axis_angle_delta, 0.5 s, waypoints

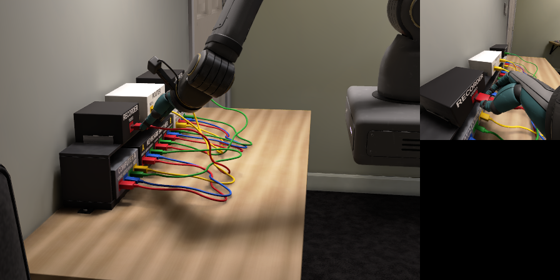R 556 69 891, 73 -1 -68, 0 -100 2, 5, tips 12 28 104, 13 54 105, 6 37 53. Base. Camera 247 1104 1165, 17 -95 -28, -98 -17 -1

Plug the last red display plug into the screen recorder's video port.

position: 0.9 0.4 -0.1; rotation: 0.14 -0.82 0.56 0.1; gripper: 0.0; thumb: 0.5 3.3 -1.7; index: 0.7 -3.2 -1.7; middle: 0.0 0.0 0.0
base: 0.0 0.0 0.0
